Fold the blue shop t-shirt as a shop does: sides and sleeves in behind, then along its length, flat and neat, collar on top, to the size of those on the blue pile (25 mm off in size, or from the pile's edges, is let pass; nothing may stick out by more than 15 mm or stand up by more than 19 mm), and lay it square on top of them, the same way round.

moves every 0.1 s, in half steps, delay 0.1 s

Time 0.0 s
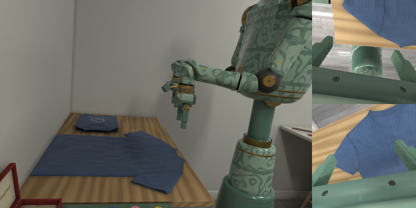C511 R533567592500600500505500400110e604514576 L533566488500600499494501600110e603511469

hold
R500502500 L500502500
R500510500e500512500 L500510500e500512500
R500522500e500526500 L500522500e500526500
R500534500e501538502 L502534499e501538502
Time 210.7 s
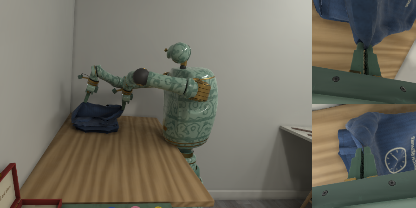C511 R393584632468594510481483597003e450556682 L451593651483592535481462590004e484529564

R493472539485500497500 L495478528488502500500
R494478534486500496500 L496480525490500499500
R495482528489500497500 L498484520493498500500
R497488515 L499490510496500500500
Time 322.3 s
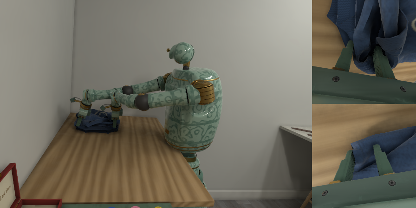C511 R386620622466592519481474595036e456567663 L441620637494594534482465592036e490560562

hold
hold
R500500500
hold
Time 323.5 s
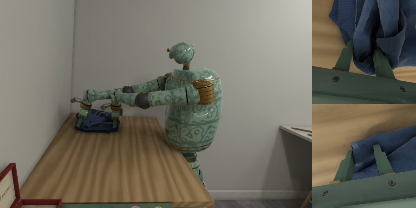C511 R386622622467593514481479596036e456568665 L442621637494596529481470594036e491560566

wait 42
R500500500
R500502500 L501502502
R502504499
R502506499 L502502499
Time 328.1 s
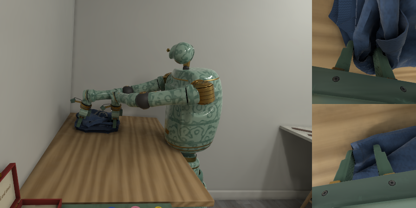C511 R386622622467593514481479596036e456568665 L441622637494596529481470594036e491560566

L502502499
R500502500
R501502502
R503502501 L501502502
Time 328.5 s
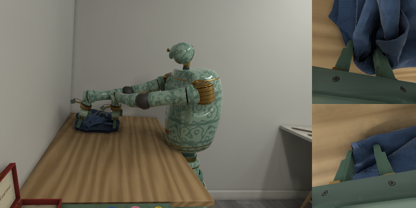C511 R386623622467593514481478596036e456568665 L441622636494596529481470594036e491560566

R502502499
R500502500 L500502500
R500502500 L502502499
R501502502
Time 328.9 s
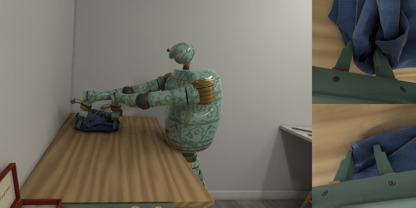C511 R386623622467593514481479596036e456568665 L441623637494596529481470594036e491560566

L500502500
R501502502 L500502500
hold
R500502500
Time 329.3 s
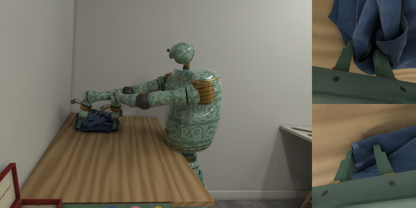C511 R386624622467593514481479596036e457568665 L441623637494596529481470594036e491560566

hold
hold
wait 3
R502498499502502499497 L500498500500500500497
R502494499502502499490 L500496500500500500490
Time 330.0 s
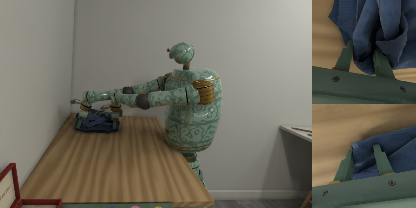C511 R386624622467593514481479596036e457569665 L441623636494596529481470594036e491561566

R502496496500500500490 L502496499500500500490
R501498497500500500496
R502498499500500500500 L500500500500500500497
L500500500
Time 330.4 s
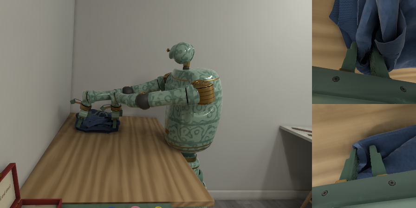C511 R387623622467593515481478596022e456568664 L442623636494596529481470594023e491560566

hold
R500500500500500500490 L501498502500500500490
R500500500500500500490
R502500499500500500497
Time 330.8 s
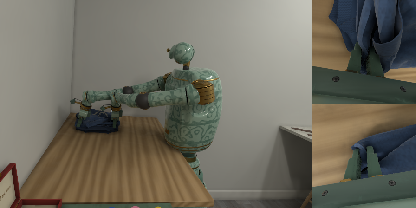C511 R387623621467593515481478596012e456568664 L441623636495596529481470594011e491560566

L502500499
R500500500
hold
hold
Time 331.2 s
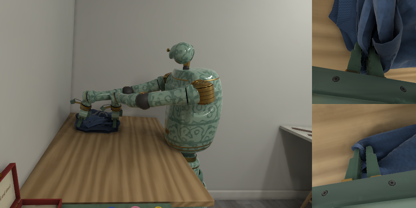C511 R387623621467593515481478596009e456568664 L441622636495596529481470594011e491560566

R502498499500500500495 L500500500500500500494
R502498499500500500495 L500500500500500500494
L500500500500500500495
hold
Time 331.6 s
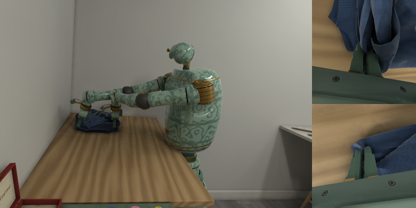C511 R387623621467593515481478596004e456568664 L441622636495596529481470594005e491560566

hold
R500500500500500500490 L503500501
hold
hold
L500500500500500500490
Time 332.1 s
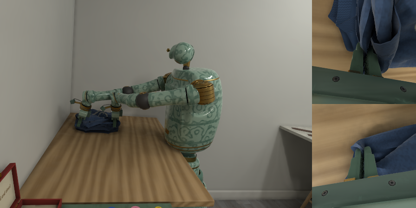C511 R387623621467593515481478596004e456568664 L442622636494596529481470594005e491560566

hold
hold
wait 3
R502498499 L502500499
R502492496504500502500 L501494495504498502500
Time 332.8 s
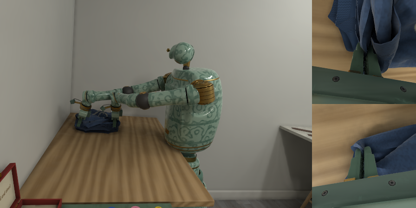C511 R387623621467593515481478596004e456568664 L441622637494595529481470594005e491560566

R500482493508500502500 L501484490508498502500
R502476487511500503500 L503478485513500502500
R503476485514500504500 L503476482515500503500
R505478481515500503500 L504478479515500503500
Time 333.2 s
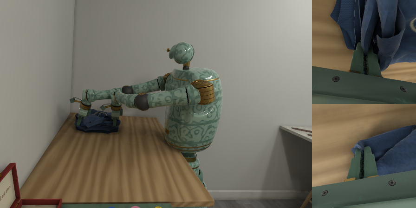C511 R387620620466592520482473594004e456567661 L442620635493594534481465592005e490560559

R506480478515500503500 L506482478515500503500
R506484478514500504500 L506486478513500502500
R505490481511500503500 L505490481511500503500
R503492489506500503500 L503494489507500500500
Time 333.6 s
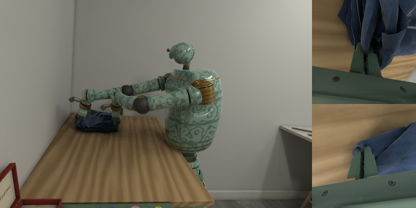C511 R388616616464588530482462591004e456565653 L443616630491589544482455588005e490562548

R502496496
hold
hold
hold
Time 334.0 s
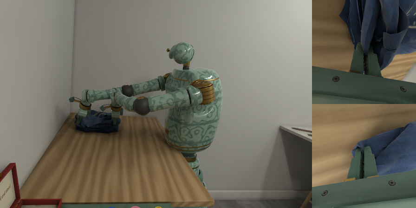C511 R388616614463587532483460590004e456564651 L443615629491588547482452586005e490563545

hold
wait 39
B500501500
B499505500
B497510500
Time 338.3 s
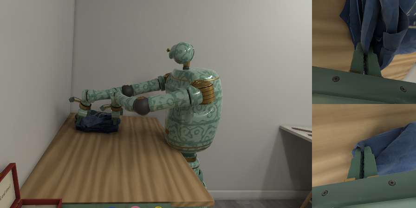C511 R388616614463587532483460590004e456564651 L443615629491588546482453586005e491563545

B495516500
L503496498501500502500 B494521500
B492526500
B491530500
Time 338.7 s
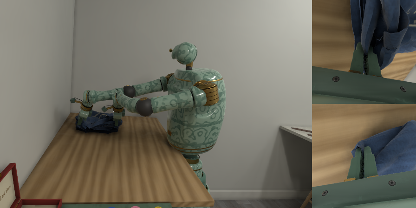C511 R392616607463587532483460590004e460564646 L447615622490588547483452586005e494563539

B490535500
B489539501
B487543501
B486546500
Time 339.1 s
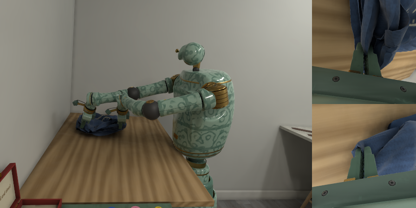C511 R401616593463587532482460590004e468564633 L456615608490588547482452586005e503563526

B486550500
B485553500
B484555500
B483557501
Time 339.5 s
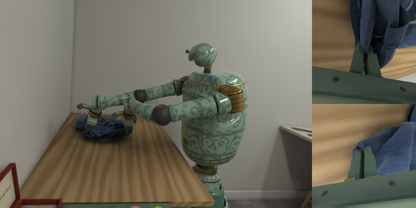C511 R414616574463587532483460590004e481564614 L469615589490588547482452586005e515563508

B483559501
B482561500
B482561500
B482562501
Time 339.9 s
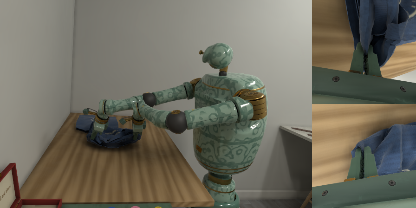C511 R429616552463587532482460590004e495564592 L484615567490588547482452586005e530563485

B482562501
B482561500
B482560500
L501500502 B483559500
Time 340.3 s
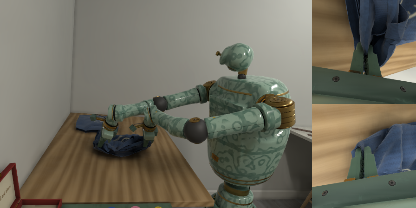C511 R444616528463587532482460590004e511564569 L499615543490588547482452586005e545563462

B484557500
B484555501
B484552501
B486549500
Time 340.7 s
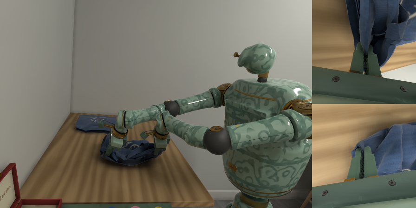C511 R458616507463587532482460590004e525564547 L513615522490588547482452586005e560563441

B487546500
B488542500
B489538501
B490534500
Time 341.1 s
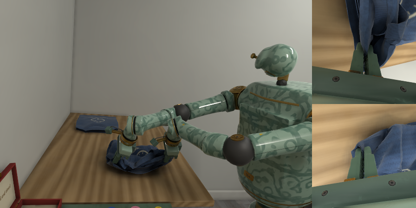C511 R470616490463587532482460590004e537564530 L524615505490588547482452586005e571563423

B491530500
B493525500
B494520500
B496514500
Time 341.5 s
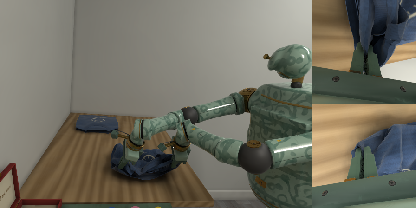C511 R477615479463587532482460590004e544564518 L532615494490588547482452586005e579563412

B497509500
B499504500
hold
hold
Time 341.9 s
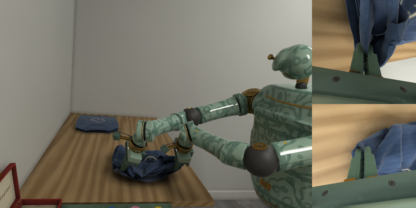C511 R479615477463587532482460590004e547564514 L534615492490588547482452586005e582563408

hold
hold
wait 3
R502502492498500501500 L504502491
R503504482 L505504481
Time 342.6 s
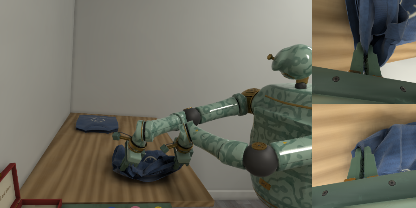C511 R479616477463587532482460590004e547564514 L533615492490588547482452586005e582563408

R504506475497498502500 L506506474499500498500
R506506474495498503500 L507506468497500499500
R506510471495498503500 L509508467
R504512467495500503500 L508510465
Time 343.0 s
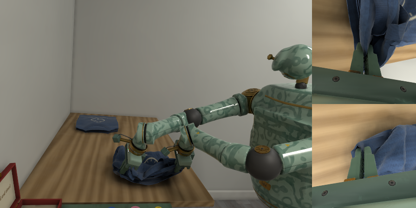C511 R479617472461588529482462591004e547565512 L534617487490588546482453587005e582564403

R504514467493500504500 L507514464497502499500
R504516467493498504500 L507516464
R505520472495498503500 L508518465497500499500
R505520472495498503500 L508520465
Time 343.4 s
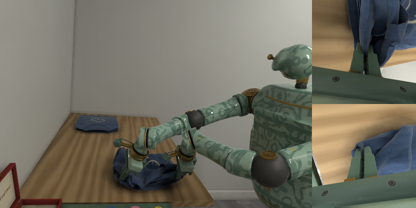C511 R480620465459588525482466592004e549565507 L536620479491589544483455587005e584565397

R504520475495498503500 L505520469499500498500
R502518476495498503500 L506518474
R502516480495498503500 L506516478497500499500
R503512485497500502510 L505514481498500501510
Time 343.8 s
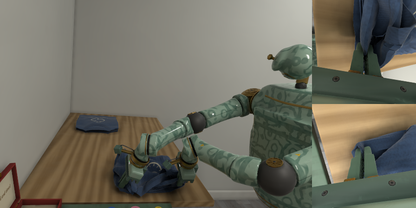C511 R481625459457588521481469593004e551566503 L537624472491590544482456588005e586568392

R502508492498500501500
L501502497
L501498502500500500497
hold
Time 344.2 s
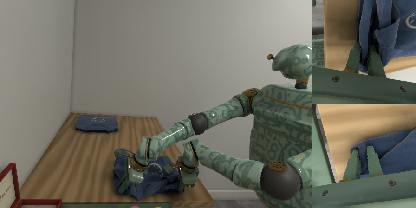C511 R481627457457588520481470594014e552567501 L538626470491590543482456588015e587569390

hold
R502496499500500500510 L502498499500500500512
R503492498 L501494497
R505486497 L501486495
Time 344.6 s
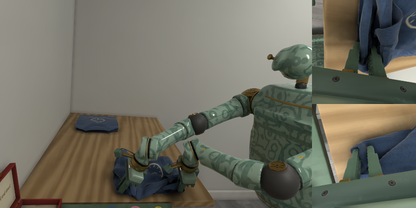C511 R481627457457588520481470594022e552567501 L538626470491590543482456588024e587568390

R513472495 L504472486
R523456491 L504456479
R528440488 L506440474
R530432487 L507430473
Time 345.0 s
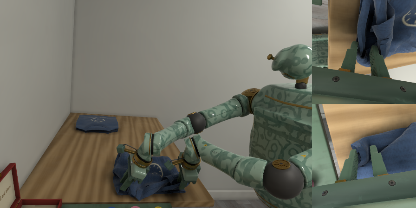C511 R484621456456588519481470594024e551567504 L538620467491590543482456588024e587565387

R528426488 L507424473
R526430489 L505430476
R515456494 L504456486499502498500
L501484495
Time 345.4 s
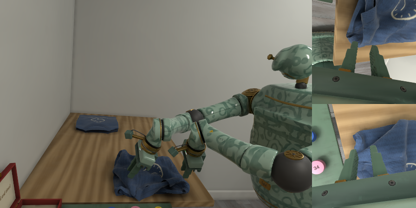C511 R489606453456588519481470594024e549564506 L539605461491590543482456588024e587556380

hold
hold
R503498501
hold
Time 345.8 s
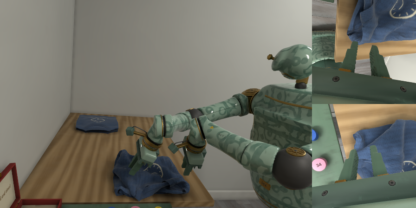C511 R490605453456588519481470594024e549563506 L539603461492590543482456588024e587555379

hold
R510512494507502496508 L499510503506496506506
R521528488515504494500 L499522505514494513500
R529538483520504491500 L499530505521492516500
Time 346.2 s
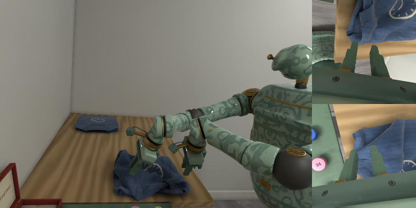C511 R491606453458588521482469593024e549563505 L539604461490589544482455588025e588556379

R531542482522506490500 L496532505524492518500
R529538483520506491500 L497528506522492517500
R526530485518504494500 L499524505518492515500
R515516494510502497500
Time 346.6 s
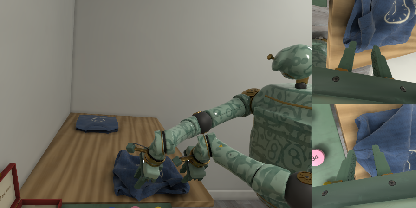C511 R497615449465586536483456588032e556562490 L538611462477579556484440578030e595568374

L500504500504498502500
hold
L501500502
R502500499
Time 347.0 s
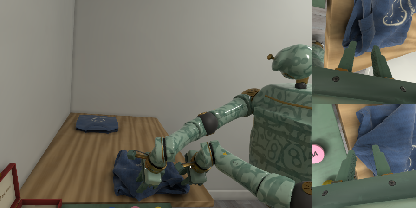C511 R498617449467585540483452586032e559561485 L538613462473576559485436575030e597571373

R502504499 L499502503
R500508500 L499508505
R500510500 L500510507
R500510500 L500508507
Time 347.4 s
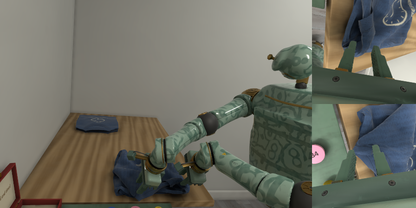C511 R498618448467585540483453586032e559562484 L538613463473576559485436575030e597572373

R501508502 L500508507
R499508503 L500508507
R499510503 L500508507
R501510502 L500508507
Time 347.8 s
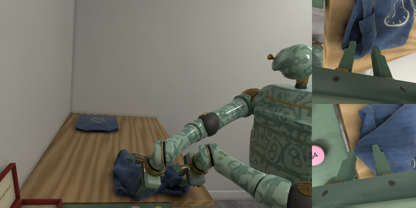C511 R498620449467585540483453586032e560562483 L537616464473576559485436575030e597573375

R501508502 L498508508
R499508503 L498506508
R498508504 L498506508
R499508505 L499506510
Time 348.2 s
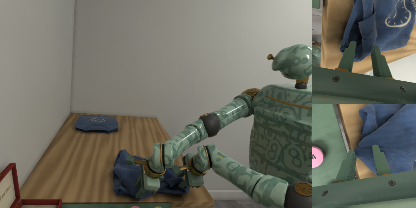C511 R498622449467585540483453586032e561562483 L537617466473576559485436575030e596574377

R499506505 L499506510
R500506507 L498506508
R498506508501500502500 L498506508
R497506506 L499504510501502502500
